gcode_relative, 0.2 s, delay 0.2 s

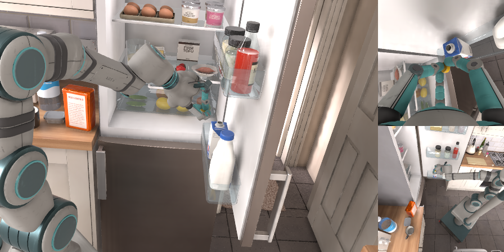R 612 79 237, 75 -15 -64, -63 12 -77, 11, tips 0 -2 175, 20 7 177, -20 8 177. Camera -177 -545 723, 66 57 -49, 69 -72 10

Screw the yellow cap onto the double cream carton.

G91 G1 X12.9 Y-13.9 Z-4.5 A0.0 B0.0 C0.0 S0.0
M100 (index) -1.1 -0.1 -0.2
